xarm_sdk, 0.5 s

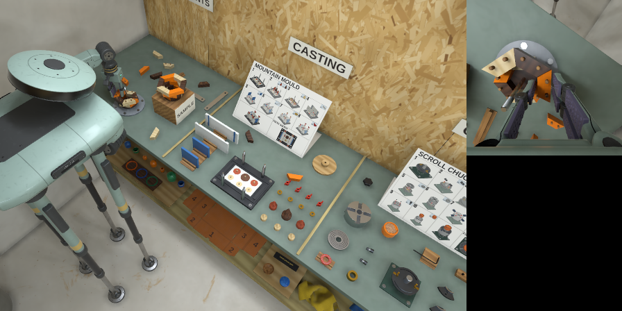R 474 263 79, 0 0 -100, -50 87 0, 31. Base. Camera -208 -934 1318, 49 33 -81, 62 -78 5
arm.set_servo_cartesian([474.2, 263.3, 79.4, 180.0, 0.0, -150.0])
arm.set_gripper_position(218)
base.move(0.0, 0.0, 0.0)

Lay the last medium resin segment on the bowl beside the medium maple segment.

arm.set_servo_cartesian([479.6, 267.1, 161.7, 180.0, 0.0, -148.0])
